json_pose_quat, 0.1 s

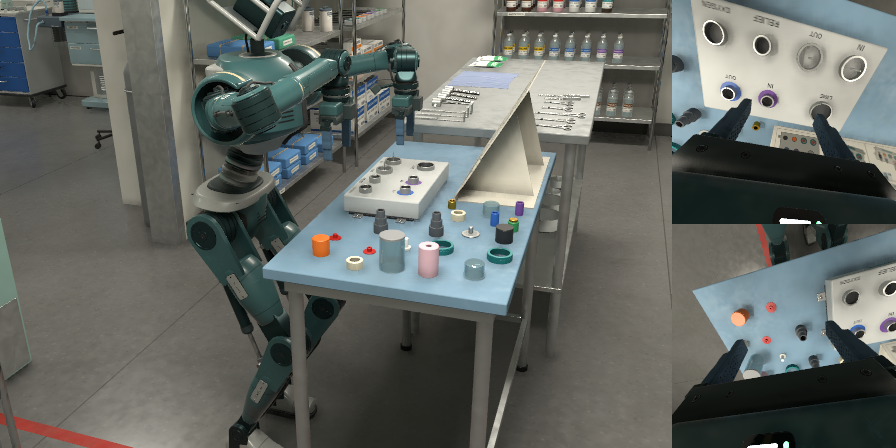R 316 -156 222, 0 0 -100, 0 100 0, 110. L 396 148 178, 0 0 -100, -2 100 0, 87. Base. Camera 962 -1720 728, -36 85 -38, 93 38 -3
{"right": {"position": [0.316, -0.156, 0.222], "rotation": [0.000, 0.000, 1.000, 0.000], "gripper": 0.110}, "left": {"position": [0.396, 0.148, 0.178], "rotation": [0.000, 0.008, -1.000, 0.000], "gripper": 0.087}, "base": [0.000, 0.000, 0.000]}

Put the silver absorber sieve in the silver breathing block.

{"left": {"position": [0.425, 0.115, 0.159], "rotation": [0.000, 0.034, -0.999, 0.000], "gripper": 0.047}}
